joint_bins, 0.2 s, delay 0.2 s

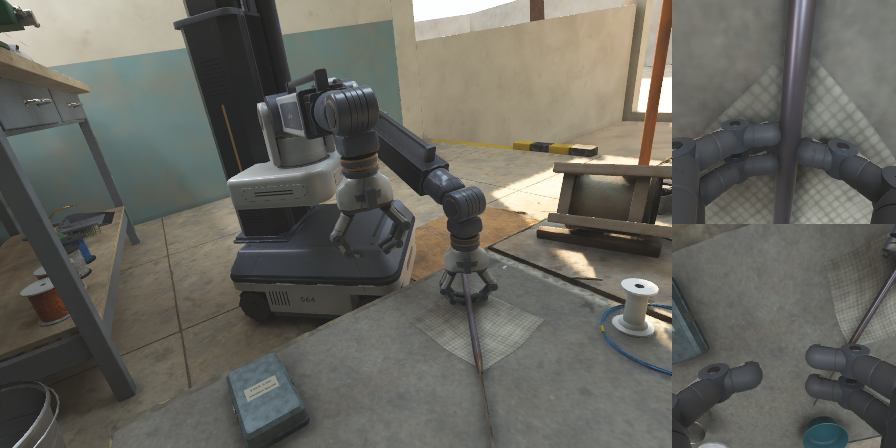R joints 54 92 25 0 -93 -84, 311 -529 237, 0 0 -100, 86 51 0, 29, tips 0 -23 130, 12 22 131, -12 22 130. L joints -51 72 268 0 -72 -124, 461 -335 2, -1 0 -100, 100 10 -1, 8, tips 0 16 129, 12 -9 131, -12 -10 131. Torso joints 144. Camera 468 -1070 537, -34 86 -38, 94 30 -17

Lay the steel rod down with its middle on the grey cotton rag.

128 128 128 128 128 128 58 128 128 128 128 128 128 128 128 128 128 128 128 128 128 128 36 128 141 134 128 113 132 128 113 132 128
